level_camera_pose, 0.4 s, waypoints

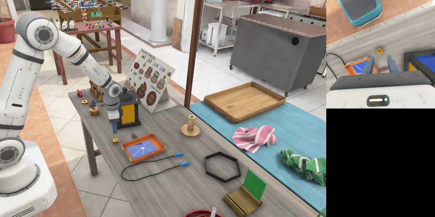R -210 719 910, 0 100 0, -29 0 96, 38. Camera 810, 2 55 84, 100 -4 0
R447680477500600500471500596038

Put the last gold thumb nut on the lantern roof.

R447699476500600500462500593038
